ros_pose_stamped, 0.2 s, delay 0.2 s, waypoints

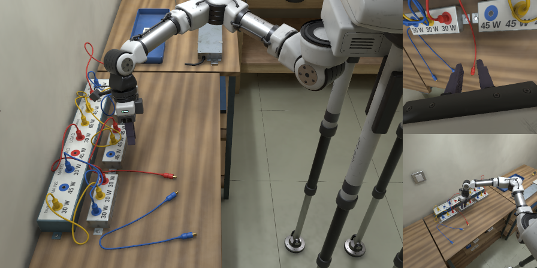R 757 99 953, -7 28 -96, 15 -95 -29, 28. Base. Camera 516 976 1804, 3 -73 -69, -100 -4 -1
pose: {position: {x: 0.7566, y: 0.0987, z: 0.9528}, orientation: {x: -0.986, y: -0.078, z: 0.025, w: 0.146}}
gripper: {position: 0.0276}
base: {forward: 0.0000, left: 0.0000, turn_left: 0.000}

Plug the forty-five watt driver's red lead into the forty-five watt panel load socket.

pose: {position: {x: 0.7275, y: 0.1071, z: 0.9165}, orientation: {x: -0.961, y: 0.036, z: 0.253, w: 0.108}}
base: {forward: -0.0004, left: 0.0003, turn_left: 0.000}
